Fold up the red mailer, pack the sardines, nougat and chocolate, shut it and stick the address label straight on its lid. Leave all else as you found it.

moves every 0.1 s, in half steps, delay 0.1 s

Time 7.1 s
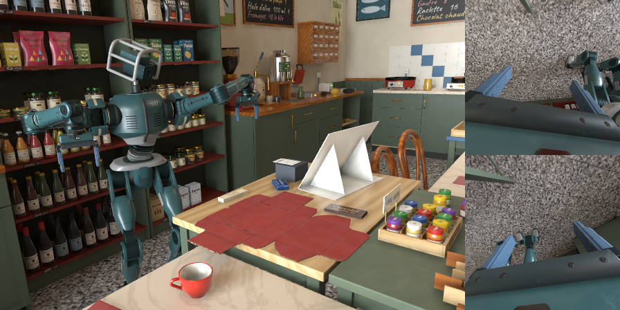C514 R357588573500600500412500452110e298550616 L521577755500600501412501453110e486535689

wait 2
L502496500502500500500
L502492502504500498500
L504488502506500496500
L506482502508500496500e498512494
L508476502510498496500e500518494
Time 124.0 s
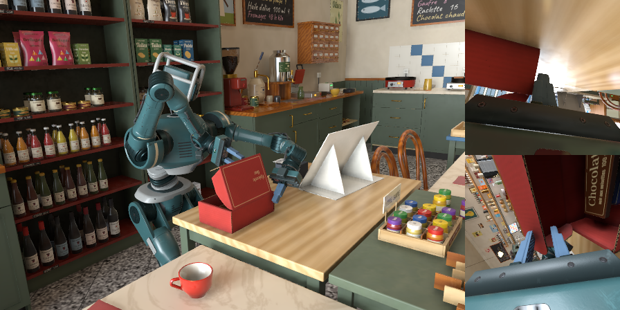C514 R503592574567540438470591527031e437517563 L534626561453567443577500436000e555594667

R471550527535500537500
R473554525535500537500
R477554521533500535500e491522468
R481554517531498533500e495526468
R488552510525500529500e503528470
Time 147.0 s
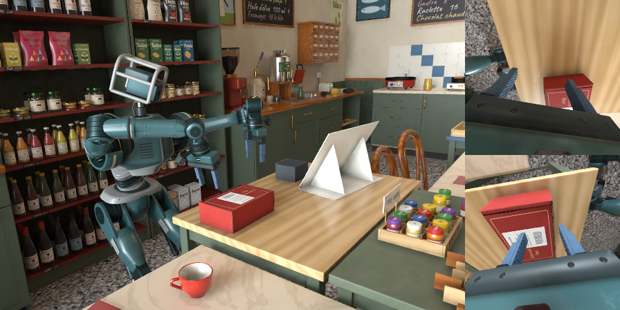C514 R471603549514597517419502558060e388546537 L521597609500600500548500412090e516562681

R406490447490486508500
R406490447490486508508
R408488447488486508500e426496492
R408488447488486508507e426496496
R408488447490488508500e428502498
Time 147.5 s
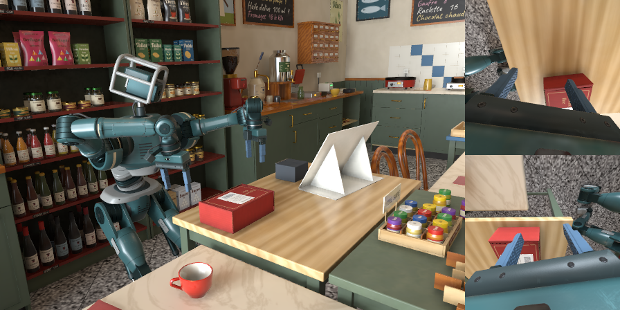C514 R445599534507599508412502547082e366546533 L521597609500600500548500412090e516562681

R406488447490488508508
R408488447490486510500
R413490451490486508500
R447494470494492506500
R482498489
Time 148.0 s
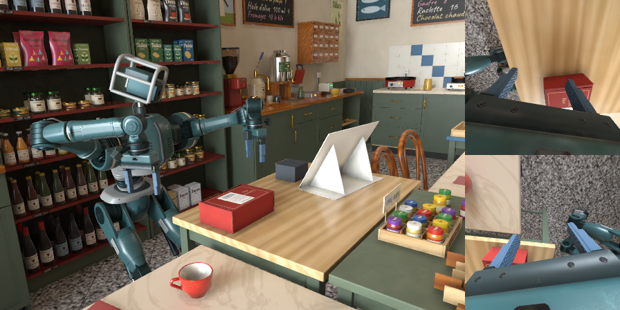C514 R423597521501600500407501536090e349550533 L521597609500600500548500412090e516562681

hold
hold
hold
hold
hold
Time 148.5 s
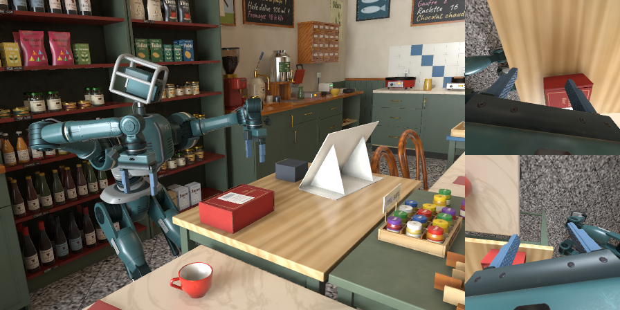C514 R423597521500600500407500537090e349549533 L521597609500600500548500412090e516562681

hold
hold
hold
hold
hold
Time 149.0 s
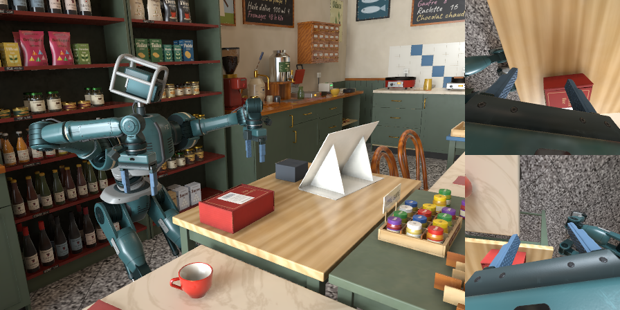C514 R423597521500600500407500537090e349549533 L521597609500600500548500412090e516562681

done
